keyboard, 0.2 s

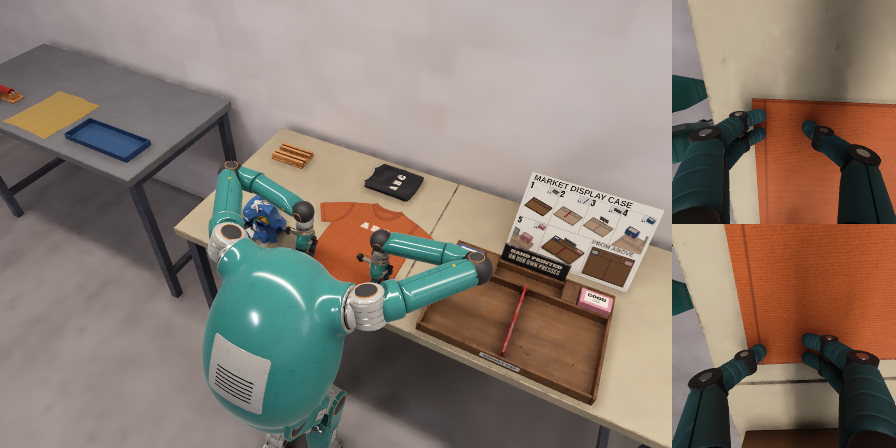R 129 1354 1040, 0 100 0, 48 0 88, 38, tips 0 -28 146, 12 27 146, -12 27 146. L -119 1352 1169, 0 100 -1, 49 1 87, 39, tips 0 29 145, 12 -28 147, -12 -28 147. Base. Camera 2176, -1 71 71, 100 1 0

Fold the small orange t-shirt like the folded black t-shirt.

R> f2 L> f2
